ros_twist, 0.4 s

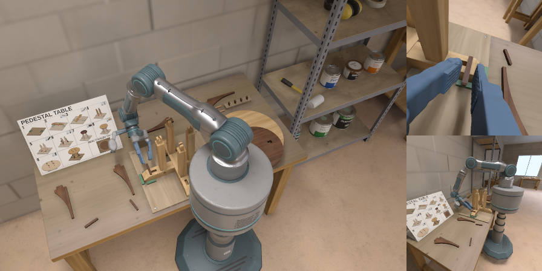R 351 275 833, -84 1 -54, 1 100 0, 21. Base. Camera -608 450 2247, 55 -28 -79, -43 -90 2

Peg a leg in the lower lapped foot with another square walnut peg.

twist: {linear: {x: -0.021, y: -0.002, z: -0.049}, angular: {x: 0.02, y: 0.01, z: 0.00}}
gripper: {position: 0.021}
cmd_vel: {linear: {x: 0.000, y: 0.000}, angular: {z: 0.000}}
